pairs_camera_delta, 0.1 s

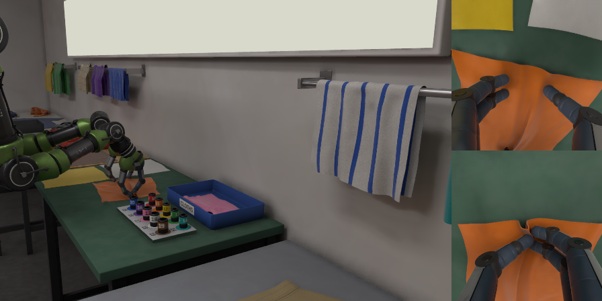R -335 151 1517, -1 98 21, -85 10 -52, 0, tips 0 0 143, 12 15 145, -12 10 146. L -417 103 1682, 0 98 21, 85 -11 51, 47, tips 0 32 145, 12 -32 146, -12 -32 146. Base. Camera 487, 0 -98 -21

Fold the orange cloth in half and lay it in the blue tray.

R: position x=+0 y=+3 z=+0 rotation rx=-0.1 ry=+0.1 rz=-0.1 thumb thumb_x=+0 thumb_y=+3 thumb_z=-1 index index_x=+0 index_y=-1 index_z=+0 middle middle_x=+0 middle_y=-4 middle_z=-1 | L: position x=-1 y=+6 z=+1 rotation rx=+0.0 ry=+0.5 rz=+0.2 grip=-2 thumb thumb_x=+0 thumb_y=+2 thumb_z=+1 index index_x=+0 index_y=-1 index_z=+1 middle middle_x=+0 middle_y=-1 middle_z=+1 | base forward=+0 left=+0 turn_left=+0.0
